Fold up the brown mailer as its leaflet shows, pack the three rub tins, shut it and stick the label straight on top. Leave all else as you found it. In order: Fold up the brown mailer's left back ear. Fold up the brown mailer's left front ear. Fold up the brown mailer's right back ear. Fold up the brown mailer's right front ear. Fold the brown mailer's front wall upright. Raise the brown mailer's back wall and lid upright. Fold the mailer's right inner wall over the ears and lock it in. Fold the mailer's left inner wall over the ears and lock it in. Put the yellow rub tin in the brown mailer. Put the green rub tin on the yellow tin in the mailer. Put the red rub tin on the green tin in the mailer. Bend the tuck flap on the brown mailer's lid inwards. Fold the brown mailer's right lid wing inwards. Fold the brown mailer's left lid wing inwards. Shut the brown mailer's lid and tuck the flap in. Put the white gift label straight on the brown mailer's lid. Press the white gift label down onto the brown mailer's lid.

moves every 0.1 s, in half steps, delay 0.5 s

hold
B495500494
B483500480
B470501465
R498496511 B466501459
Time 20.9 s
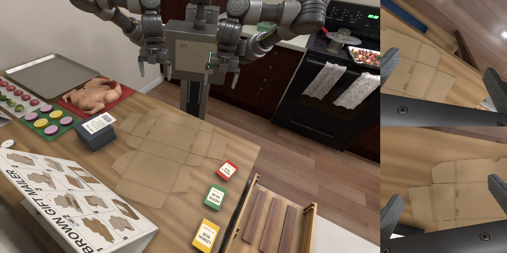C545 R470614437500600500599500486110e409541453 L541612426500600500599500487110e604538427

B475501469
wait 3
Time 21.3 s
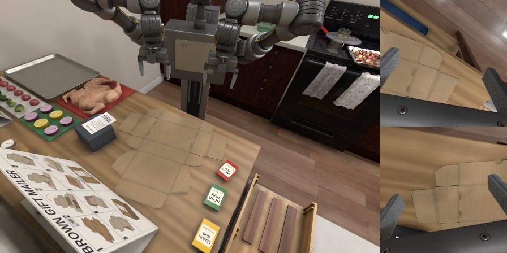C545 R467615445500600501598500482110e407541465 L538613430500600501598500482110e601539429

hold
hold
hold
hold
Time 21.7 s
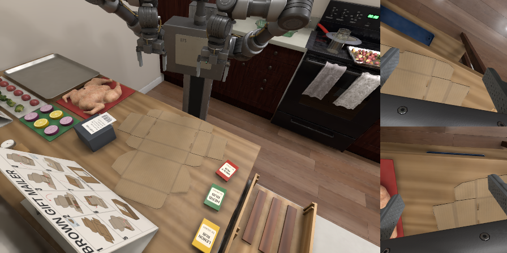C545 R464614456500600499597500476110e405541478 L533612437500600499597500476110e596538431

hold
hold
hold
hold
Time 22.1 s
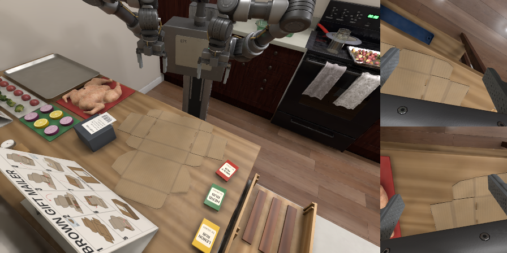C545 R464614456500600499597500476110e405541478 L534612437500600500597500477110e596538431

R502502489500518500500e509488506 L499502484500480500460e501490509
R502506472500540500500e519474514 L497506461500458500460e501480519
R506508455500566500500e533462516 L498510436500432500460e495470528
R506508445500582500500e536474502 L496510423500416500460e489482515
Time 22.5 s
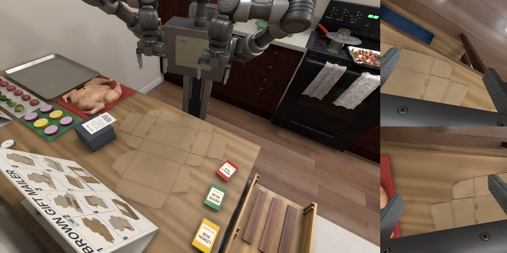C545 R464614455500600500597500476110e405541478 L534612437500600500597500477110e596539431

R507508439500592500500e533494480 L496510416500406500460e483490507
R505510436500594500500e526510468 L495512411500404500460e478502493
R507512435500594500500e532502473 L496512409498402501460e475512485
R508512437498596501500e536500475 L494512410497400499460e473520478
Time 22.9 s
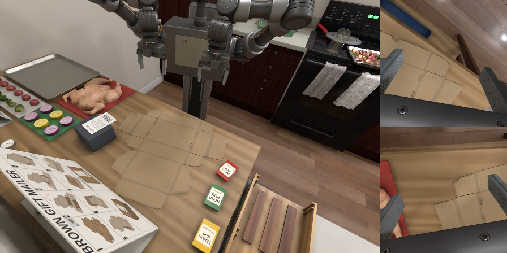C545 R465615451500600500589500454110e409536479 L533613430500600500600500501086e596535434

R507510439498594501500e531506471 L495514414498404501463e469514483
R507510439497596499500 L495514414498404501500e468516481
R506516438497596499500e527518465 L494520412498404504500e476528472
R505522436497596499500e532514469 L494528412496404508500
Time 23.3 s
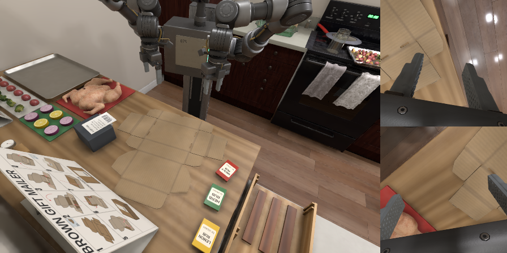C545 R466617437500600501536501407110e415536475 L532616411500600500573500569030e592535433

R507528435496594498500e528520466 L494538412493406512500
R510532437495594496500 L494542417491412516500
R509542438493592497500 L492548421488416518500
R506550438491594497500 L490552422486420519500
